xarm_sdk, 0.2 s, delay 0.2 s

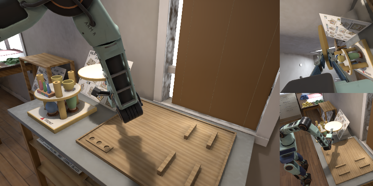R 552 -5 264, 50 86 2, 3 1 -100, 12. Base. Camera 52 -542 539, 73 52 -44, 59 -81 2
arm.set_servo_cartesian([551.8, -5.3, 264.2, -88.6, -1.2, -30.3])
arm.set_gripper_position(73)
base.move(0.0, 0.0, 0.0)

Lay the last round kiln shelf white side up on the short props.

arm.set_servo_cartesian([519.3, 82.1, 279.3, -87.1, -1.1, -18.0])
arm.set_gripper_position(0)
base.move(-0.1, -0.2, 0.0)
